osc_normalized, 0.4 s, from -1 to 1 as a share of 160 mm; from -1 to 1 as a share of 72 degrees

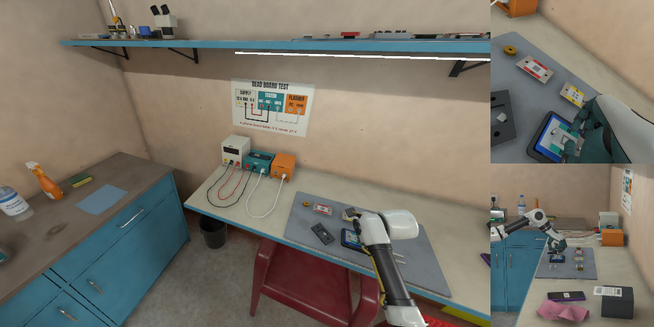R 514 -399 50, 0 5 -100, 93 -37 -2, 5, tips 18 31 107, 18 60 108, 6 43 74, -10 40 66, -21 39 59. Base. Camera 83 -2 653, 82 4 -56, 4 -100 0

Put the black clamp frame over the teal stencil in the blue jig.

[-0.002, -0.008, -0.005, -0.001, 0.003, 0.004, 1.00, -0.002, 0.019, 0.000, 0.002, -0.034, 0.000, 0.000, 0.000, 0.000, 0.000, 0.000, 0.000, 0.000, 0.000, 0.000, 0.000, 0.000, 0.000]
